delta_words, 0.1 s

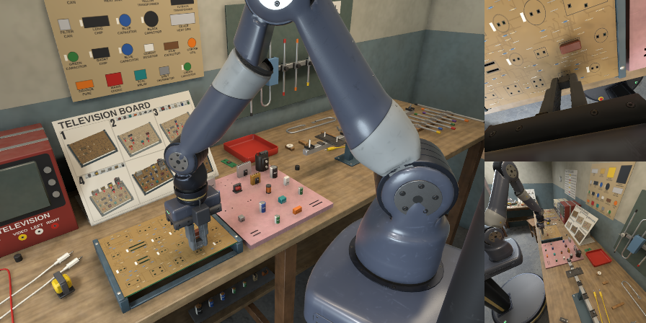R -120 513 586, 0 100 0, 82 0 57, 17. Base. Camera 564, -2 47 88, 100 4 0

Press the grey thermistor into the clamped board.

R down 1 tipaway 0 close 17
